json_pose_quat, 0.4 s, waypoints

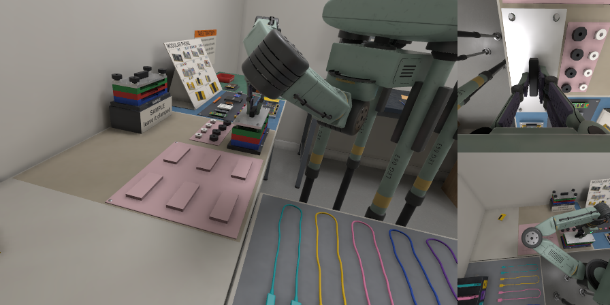R 366 -237 113, 0 0 -100, 72 -69 0, 16. Base. Camera 867 466 381, -45 -76 -46, -88 47 9
{"arm": {"position": [0.366, -0.237, 0.113], "rotation": [0.001, 0.919, 0.394, 0.000], "gripper": 0.016}, "base": [0.000, 0.000, 0.000]}

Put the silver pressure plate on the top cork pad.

{"arm": {"position": [0.366, -0.237, 0.101], "gripper": 0.000}}
